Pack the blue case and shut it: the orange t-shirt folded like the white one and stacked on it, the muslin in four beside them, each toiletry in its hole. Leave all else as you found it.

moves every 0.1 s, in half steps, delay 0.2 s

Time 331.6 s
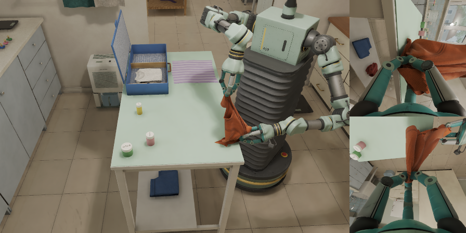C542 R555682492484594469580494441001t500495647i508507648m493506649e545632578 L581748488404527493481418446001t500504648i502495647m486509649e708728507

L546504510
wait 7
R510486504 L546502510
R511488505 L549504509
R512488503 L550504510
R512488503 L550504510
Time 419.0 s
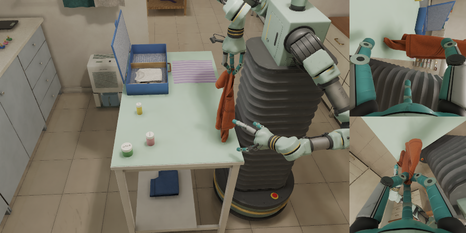C542 R556656495502600496588500548000t500496647i503509647m490504649e550597568 L575721471441534573442419492142t500583646i571459647m429459646e678691447

hold
hold
hold
hold
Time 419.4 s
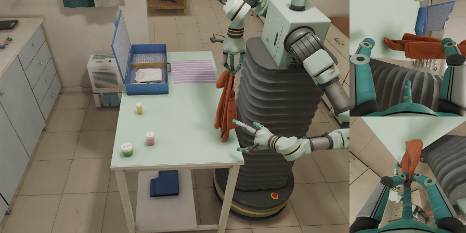C542 R556656495502600496588500548000t500496647i503509647m490504649e550597568 L575721471441534573442419492142t500583646i571459647m429459646e678691447

hold
hold
hold
hold
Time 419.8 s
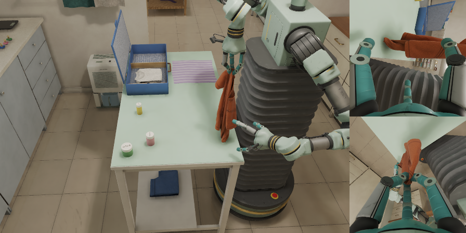C542 R556656495502600496588500548000t500496647i503509647m490504649e550597568 L575721471441534573442419492142t500583646i571459647m429459646e678691447

hold
hold
hold
hold
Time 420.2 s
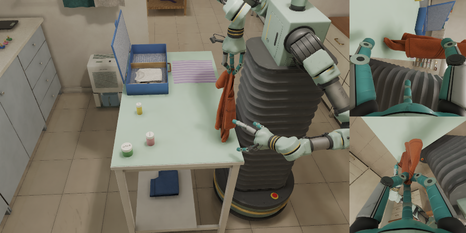C542 R556656495502600496588500548000t500496647i503509647m490504649e550597568 L575721471441534573442419492142t500583646i571459647m429459646e678691447

hold
hold
hold
hold
hold
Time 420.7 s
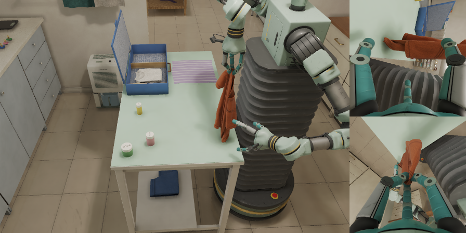C542 R556656495502600496588500548000t500496647i503509647m490504649e550597568 L575721471441534573442419492142t500583646i571459647m429459646e678691447

hold
hold
hold
hold
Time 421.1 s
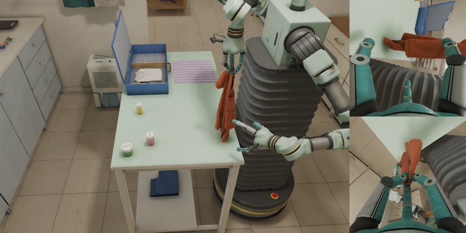C542 R556656495502600496588500548000t500496647i503509647m490504649e550597568 L575721471441534573442419492142t500583646i571459647m429459646e678691447

hold
R502484504
R502474504
R502466504
R504464505
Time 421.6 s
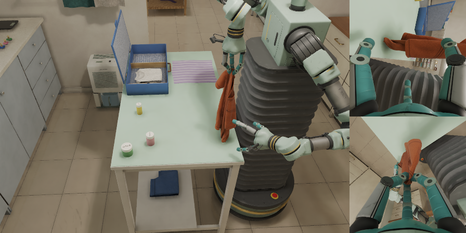C542 R556656495502600496588500548000t500496647i503509647m490504649e550597568 L575721471441534573442419492142t500583646i571459647m429459646e678691447

R504472505
hold
R502486504
hold
